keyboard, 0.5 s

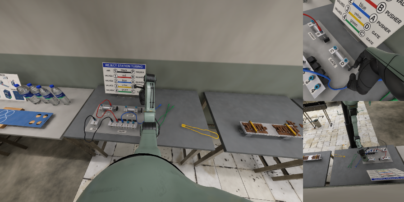R -84 665 564, -9 86 -50, -27 46 85, 11, tips 22 35 129, 23 78 131, 8 53 89, -14 48 79. Base. Head -15 48. Camera 799, 0 74 67, 100 0 0

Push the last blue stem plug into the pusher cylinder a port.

> d36 f2 w23 k5 e29 l8 x1
